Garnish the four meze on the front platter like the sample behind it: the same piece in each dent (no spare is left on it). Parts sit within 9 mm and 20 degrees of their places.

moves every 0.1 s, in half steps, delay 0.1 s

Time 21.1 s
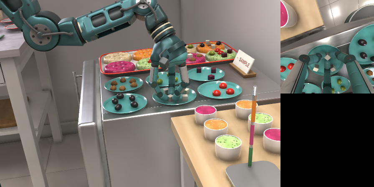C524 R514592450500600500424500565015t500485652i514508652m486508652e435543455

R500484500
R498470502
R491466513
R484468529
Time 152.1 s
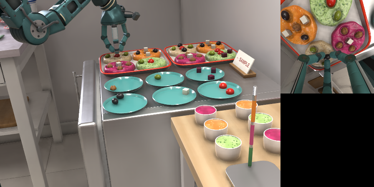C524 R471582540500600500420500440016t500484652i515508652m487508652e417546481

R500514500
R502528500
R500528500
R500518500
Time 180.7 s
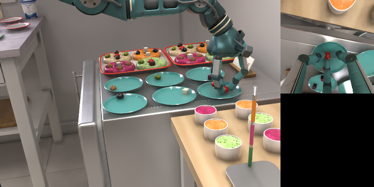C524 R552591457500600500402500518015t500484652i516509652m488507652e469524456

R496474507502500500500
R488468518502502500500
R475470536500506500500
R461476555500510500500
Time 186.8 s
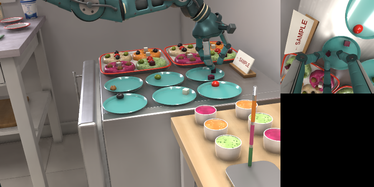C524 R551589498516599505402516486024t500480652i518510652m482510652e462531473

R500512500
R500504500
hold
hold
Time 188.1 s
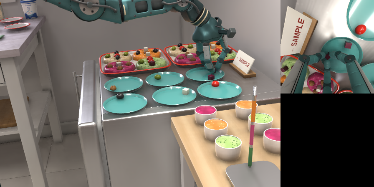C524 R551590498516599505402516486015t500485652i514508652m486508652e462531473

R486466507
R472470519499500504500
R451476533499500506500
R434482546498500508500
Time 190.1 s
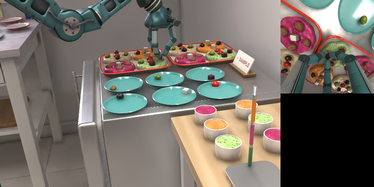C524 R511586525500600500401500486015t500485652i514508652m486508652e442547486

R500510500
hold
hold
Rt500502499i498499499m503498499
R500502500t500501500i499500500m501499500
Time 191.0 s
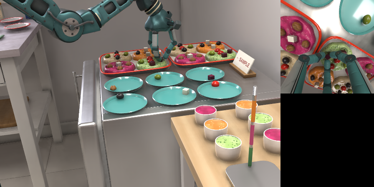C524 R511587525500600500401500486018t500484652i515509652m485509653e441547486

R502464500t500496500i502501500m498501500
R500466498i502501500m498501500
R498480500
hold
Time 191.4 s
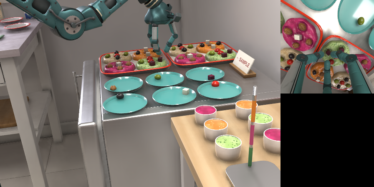C524 R511580525500600500401500486023t500480652i517510652m483510652e443545487

R500500500
hold
R500498498t500497500i502501500m498501500
R501496486500504500500t500492500i507504500m493504500
R500492467500508500500t500487500i512507500m488507500
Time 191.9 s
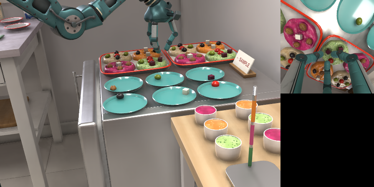C524 R511580524500600500401500487029t500476652i520511652m480511653e443545486

R497488440500512500500t500488500i511507500m489507500
R497484420500516500500
R498480406500520500500
R498478398500522500500
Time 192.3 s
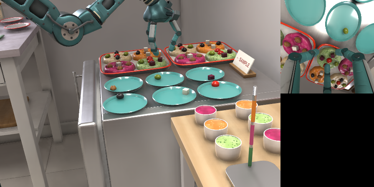C524 R510576509500600501400500498054t500465653i530518652m470518653e442550479

R496478395498522500500
R498478396498522502500
R498478396500522502500
R498478396500522500500
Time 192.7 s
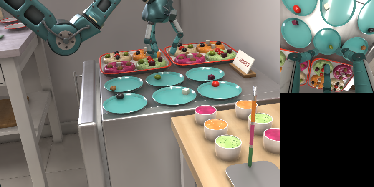C524 R510572487500600501401500514055t500465653i531518652m469518653e442553470

R496478395498522500500
R498478398498522502500
R498478404500522502500
R498480416500520500500
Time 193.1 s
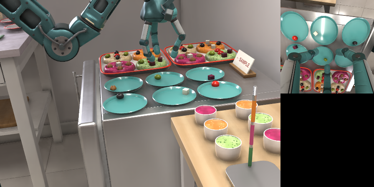C524 R509567465500600501405500530055t500465653i531518652m469518653e444553461

R498486436498514500500
R500492459498508500500
R500496482
hold
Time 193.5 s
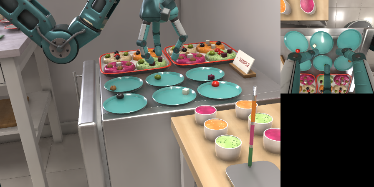C524 R509565455501600500407501537055t500465653i531518652m469518653e445553457

R500500500
hold
hold
hold
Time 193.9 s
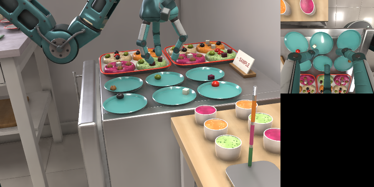C524 R509565455501600500407501537055t500465653i531518652m469518653e445553457

hold
hold
hold
hold
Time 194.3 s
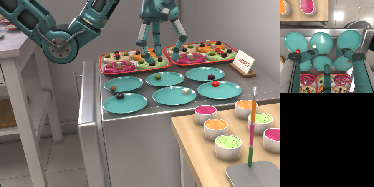C524 R509565455501600500407501537055t500465653i531518652m469518653e445553457

done
